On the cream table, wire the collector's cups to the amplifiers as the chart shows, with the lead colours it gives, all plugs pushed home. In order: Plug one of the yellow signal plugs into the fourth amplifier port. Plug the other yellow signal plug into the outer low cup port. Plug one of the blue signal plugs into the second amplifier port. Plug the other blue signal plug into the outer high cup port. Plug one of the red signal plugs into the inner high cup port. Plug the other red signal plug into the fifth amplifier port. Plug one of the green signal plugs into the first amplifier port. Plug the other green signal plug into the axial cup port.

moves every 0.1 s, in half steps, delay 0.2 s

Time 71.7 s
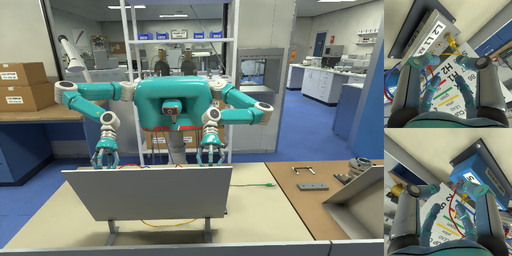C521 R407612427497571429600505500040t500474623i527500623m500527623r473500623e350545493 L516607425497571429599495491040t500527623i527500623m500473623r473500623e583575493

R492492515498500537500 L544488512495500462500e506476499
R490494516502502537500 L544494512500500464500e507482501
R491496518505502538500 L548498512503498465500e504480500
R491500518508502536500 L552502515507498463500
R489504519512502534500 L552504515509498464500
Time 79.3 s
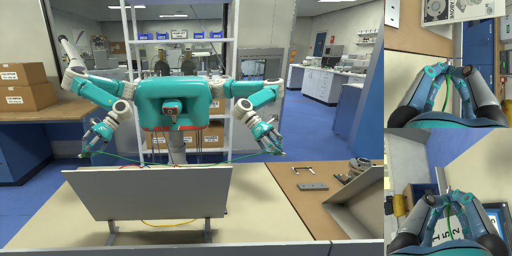C521 R394589422443559443572569499003t500499620i506500622m500515621r487500621e366531486 L578588420554559440563424484004t500503620i505500623m500486621r486500621e598548504

R510460453474512475500 L495460462477498527500
R514472460477514476500 L486474467478498528500
R519482466479516475500 L475482472481498529500
R532490474479516475500 L459490475484498530500
R543496479479516475500 L446496480484498530500
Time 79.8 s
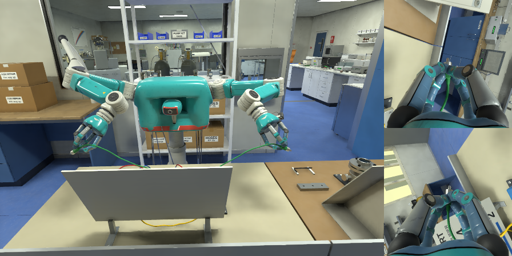C521 R397580409448558437584547474003t500499620i506500622m500515621r487500621e369531484 L574580409540558429581442499004t500503620i505500623m500486621r486500621e598548504

R555500485482518476500 L430502483486500531500
R561502488483518475500 L417502485489500532500
R568504494483520475500 L408504489490500534500e469516468
R571506499483520475500 L404506495492500535500e470516470
R572508507483520475500 L404506504494500534500
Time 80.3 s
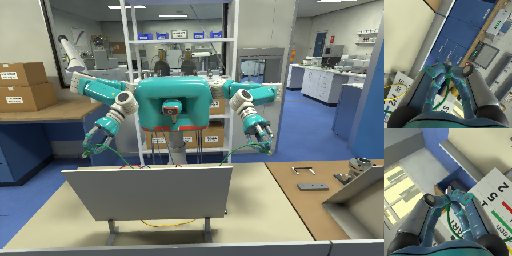C521 R412581404450559436585520452003t500499620i506500622m500515621r487500621e381535478 L553581404523559422595470505004t500503620i505500623m500486621r486500621e592553497

R572510516485520474500 L402510514497502535500
R571512528485518474500e548512490 L403514525499502534500
R568516536485518474500 L407516532501502535500e476522483
R564520540488518475500 L414520537505502533500
R559526538488516475500 L418526537507502532500e479542488
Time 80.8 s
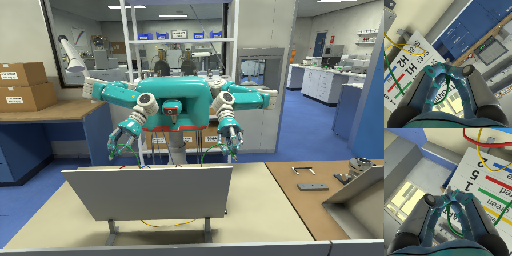C521 R432585408453562437576492436003t500499620i506500622m500515621r487500621e395540475 L526585408502562421600503505004t500503620i505500623m500486621r486500621e584559491

R551534531488516475500 L430534530509502533500e479572494
R541542525489516472500 L443538521512502534500e478586500
R531550514490514469500 L460546513514502533500e479588508
R521562507491512469500 L472556507517502530500e485576514
R514570502492510470500 L479566502518502527500
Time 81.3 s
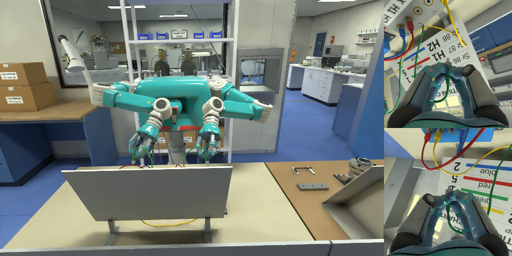C521 R446596416460566437560467427003t500499620i506500622m500515621r487500621e401548473 L507595415480567428594534505004t500503620i505500623m500486621r486500621e578578490

R511576499493508472500 L484570499518502523500
R507572501496506478500 L491568500514502515500
R504560500497504486500 L496558502509500509500
R503540501 L497540504504500505500
R499522503 L499522503
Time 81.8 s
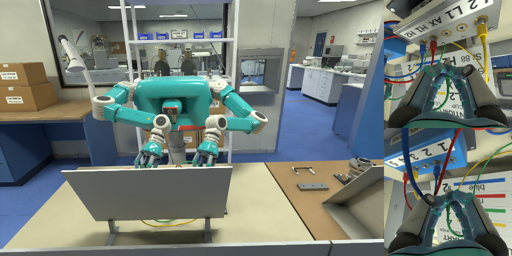C521 R449616415470571436544451425003t500499620i506500622m500515621r487500621e399562473 L503614415467572439586549511004t500503620i505500623m500486621r486500621e576590494

R499510503 L499508503
hold
hold
hold
hold
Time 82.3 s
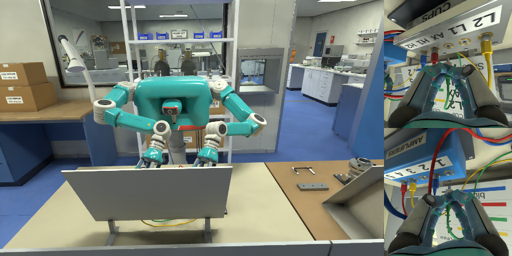C521 R449620416470571436544451425003t500499620i506500622m500515621r487500621e399564473 L503617415466572439586550511004t500503620i505500623m500486621r486500621e575592494

hold
hold
hold
hold
hold
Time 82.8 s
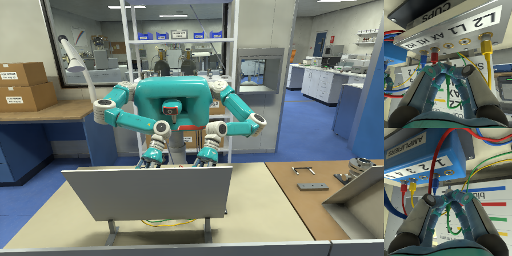C521 R449619416470571436544451425003t500499620i506500622m500515621r487500621e399564473 L503617415466572439586550511004t500503620i505500623m500486621r486500621e575592494

hold
R500500500504500500500 L501502502502500499500
R500506500509500500500 L501508502
R501516502512500501500 L501514502504500498500
R501520502510500502500 L501518502
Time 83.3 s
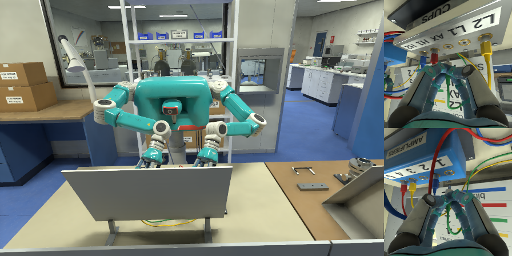C521 R449620415470573439544453423003t500499620i506500622m500515621r487500621e400565473 L503618415467573440586549511004t500503620i505500623m500486621r486500621e575592494

R501516502507500501500 L501516502
R501512502503500501500 L501512502
R501510502 L499510503
R498510501 L499510503
R498508501 L500508500e502498499
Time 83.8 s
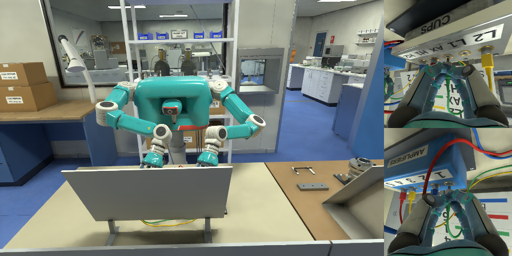C521 R449625415469576443544458421003t500499620i506500622m500515621r487500621e401567474 L503623415467574441587548512004t500503620i505500623m500486621r486500621e575594495

R501508502t500519485i469500472m500471479r527500479 L501508502t500482486i468500471m500527480r528500479
R500506500t500521482i466500467m500468475r531500475 L501506502502500499500t500479483i465500466m500530476r532500475
Rt500523480i463500463m500465471r533500471 Lt500477480i463500461m500533472r534500471
Rt500524478i462500460m500464469r535500469 Lt500476478i462500458m500534470r536500468
hold
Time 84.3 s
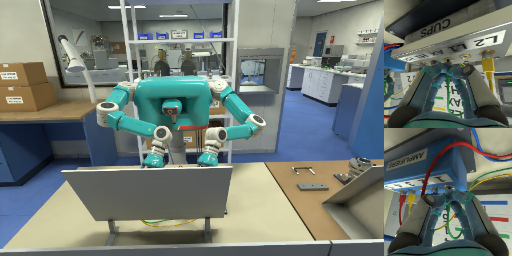C521 R449626416469576442544458421002t500499620i506500622m500515621r487500621e402568474 L503624415467573441587548512003t500503620i505500623m500486621r486500621e575594495

R500504500 L500506500
R500510500 L500512500
R500516500e503502501 L501518502
R500520500 L501522502t500476479
R500524500 L500526500
R499526498 L500528500
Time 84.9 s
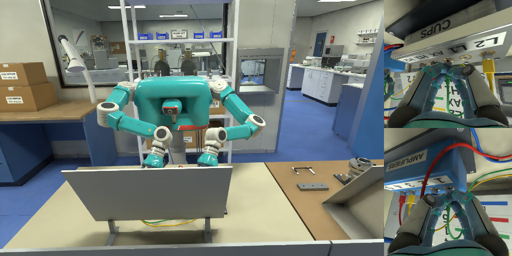C521 R449627416469575442545457421002t500499620i506500622m500515621r487500621e402568474 L503625415467573440587549511003t500503620i505500623m500486621r486500621e575595495

R499522498 L500528500
Rm500463468
L500520500
R500510500 L500512500
R500502500 L500502500
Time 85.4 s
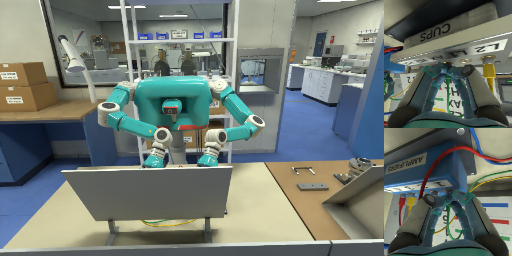C521 R449628416469575441544457421002t500500620i506500622m500516621r487500621e402569474 L503626415467572439586549511003t500503620i505500623m500486621r486500621e575595496

R500496500 L500498500504500498500
R500492500 L500494500
hold
Rt500521482i465500466m500466473r532500473 Lt500480484i466500468m500529478r531500476
Rt500523479i462500460m500463468r534500468 Lt500483487i470500473m500525482r527500481
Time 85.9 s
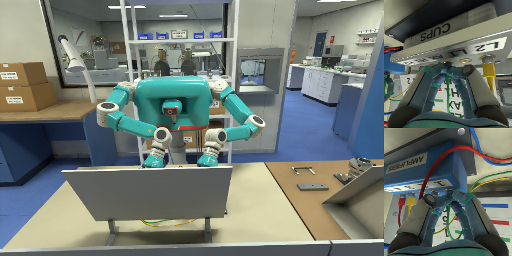C521 R449628416469576443545459421002t500500620i506500622m500516621r487500621e402568474 L503626415467574441587548512003t500503620i505500623m500486621r486500621e574595495

hold
Ri463500461m500464468r534500469 Li468500472m500527481r528500480
R500494500t500513488i473500475m500472479r525500480 L501496502t500491492i479500482m500519488r520500487
R501494502t500492500i497500494m500492495r505500495 Lt500509500i501500495m500502497r502500497
R503488505t500476503i518500500m500509501r488500501 L503490505t500520503i519500500m500490502r489500502
